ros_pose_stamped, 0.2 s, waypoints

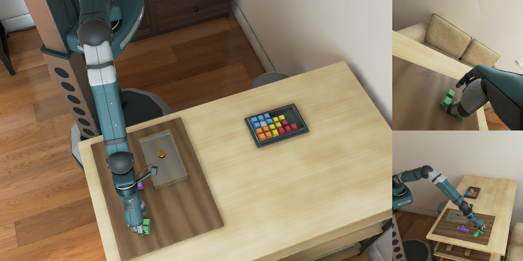R 451 -599 49, 15 5 -99, 34 -94 0, 31, tips 15 15 124, 15 79 125, 7 43 74. Base. Camera 788 -967 1372, -19 48 -86, 94 34 -2
pose: {position: {x: 0.4506, y: -0.5987, z: 0.0495}, orientation: {x: -0.982, y: -0.170, z: -0.077, w: 0.012}}
gripper: {position: 0.0311}
thumb: {thumb_x: 0.0150, thumb_y: 0.0150, thumb_z: 0.1242}
index: {index_x: 0.0151, index_y: 0.0789, index_z: 0.1253}
middle: {middle_x: 0.0065, middle_y: 0.0433, middle_z: 0.0742}
base: {forward: 0.0000, left: 0.0000, turn_left: 0.000}

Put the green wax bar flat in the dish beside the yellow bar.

pose: {position: {x: 0.4503, y: -0.5987, z: 0.0473}, orientation: {x: -0.982, y: -0.171, z: -0.077, w: 0.012}}
gripper: {position: 0.0312}
thumb: {thumb_x: 0.0151, thumb_y: 0.0152, thumb_z: 0.1242}
index: {index_x: 0.0151, index_y: 0.0795, index_z: 0.1253}
middle: {middle_x: 0.0057, middle_y: 0.0433, middle_z: 0.0741}
base: {forward: 0.0002, left: 0.0000, turn_left: 0.000}
